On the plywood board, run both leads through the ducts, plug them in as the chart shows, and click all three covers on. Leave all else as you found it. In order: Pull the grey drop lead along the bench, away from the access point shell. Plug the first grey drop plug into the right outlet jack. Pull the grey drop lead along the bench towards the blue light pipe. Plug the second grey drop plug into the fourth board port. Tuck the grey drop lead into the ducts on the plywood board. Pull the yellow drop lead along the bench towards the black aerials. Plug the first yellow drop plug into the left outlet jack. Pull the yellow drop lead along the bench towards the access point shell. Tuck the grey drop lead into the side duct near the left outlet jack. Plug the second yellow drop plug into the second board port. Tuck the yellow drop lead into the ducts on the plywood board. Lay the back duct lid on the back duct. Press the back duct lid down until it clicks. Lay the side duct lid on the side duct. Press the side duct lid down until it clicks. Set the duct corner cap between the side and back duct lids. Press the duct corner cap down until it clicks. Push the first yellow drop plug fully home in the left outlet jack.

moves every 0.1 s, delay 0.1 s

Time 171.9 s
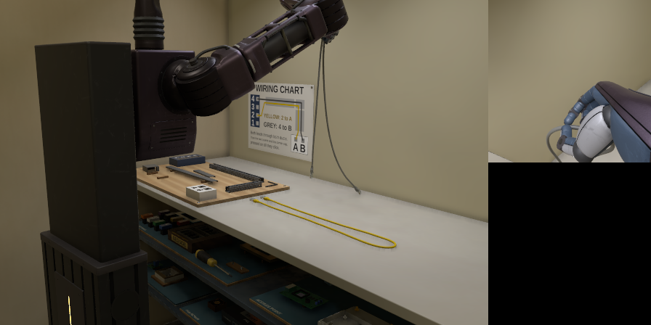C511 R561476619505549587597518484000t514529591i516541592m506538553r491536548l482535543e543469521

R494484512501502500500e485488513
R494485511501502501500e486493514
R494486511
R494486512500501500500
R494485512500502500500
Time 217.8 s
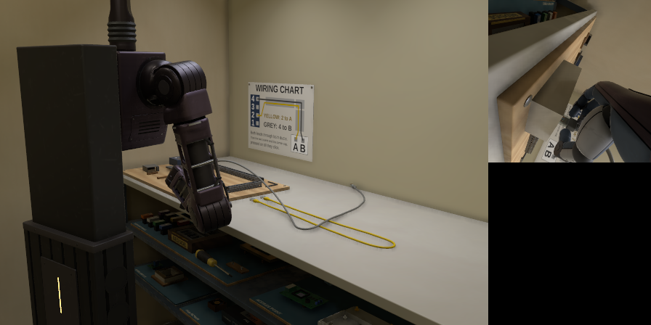C511 R474591634576532557442495581011t514523590i514556591m506537563r491534555l482533550e482583530

R499490501491499504500
R499494501494500503500
hold
R499499500
hold
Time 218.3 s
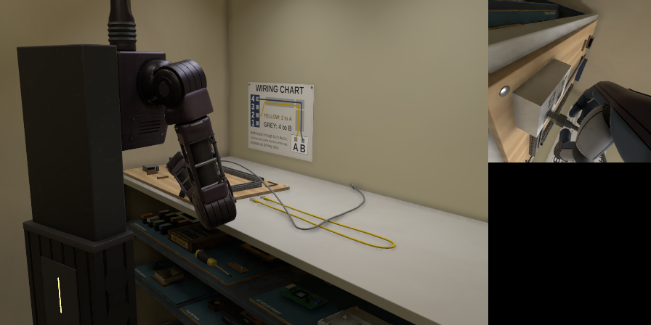C511 R473588634574541553441500581011t514523590i514556591m506537563r492534556l482533550e484582535

Rt500505500i500496500
hold
Ri500496500
Ri500495500
Rt500501500
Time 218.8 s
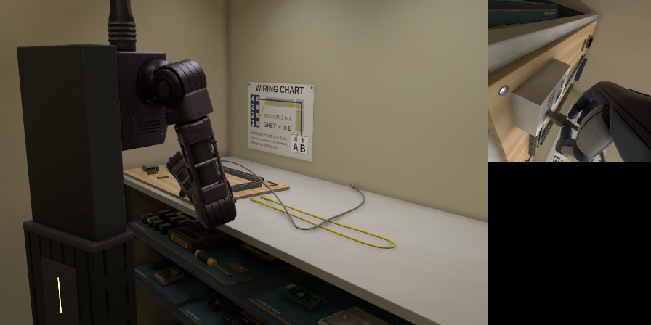C511 R473588634574541553441500581005t514527590i515552591m506537563r492534556l482533550e484582535

Rt500501500i500495500
Rt500497500i500495500
Ri500495500
Rt501511495i502491494m500500499r500500499
Rt503521489i504484487m500500497r500500497l500500498
